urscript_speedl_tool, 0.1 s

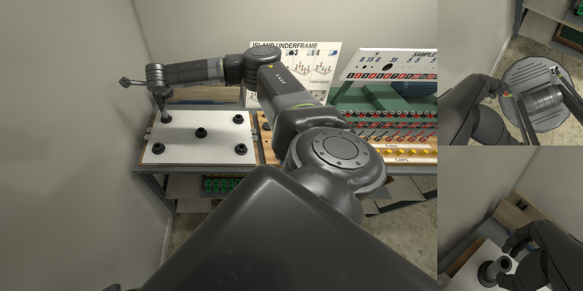R -241 479 554, -13 99 1, -19 -3 98, 31, tips 15 21 125, 24 66 126, 6 67 126, -10 43 57, -22 41 51. L -176 627 -106, 68 71 -17, 56 -66 -51, 96, tips 15 12 123, 21 -106 124, 4 -106 125, -13 -107 122, -28 -104 102. Base. Head -46 54. Camera 1416, 1 82 58, 100 -1 0

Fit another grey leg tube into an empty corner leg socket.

speedl(in_tool([-0.103, -0.020, -0.040, 0.00, 0.00, 0.00]), a=5) # right
rq_move(123) # right
set_thumb([0.000, 0.022, 0.000]) # right
set_index([0.000, 0.000, 0.000]) # right
set_middle([0.000, 0.000, 0.000]) # right
set_ring([0.000, 0.006, 0.035]) # right
set_little([0.009, -0.010, 0.033]) # right
speedl(in_tool([0.000, 0.000, 0.000, 0.00, 0.00, 0.00]), a=5) # left
rq_move(0) # left
set_thumb([0.000, 0.000, 0.000]) # left
set_index([0.000, 0.000, 0.000]) # left
set_middle([0.000, 0.000, 0.000]) # left
set_ring([0.000, 0.000, 0.000]) # left
set_little([0.000, 0.000, 0.000]) # left
set_base([0.000, 0.000, 0.00])
set_head([0.00, 0.00])
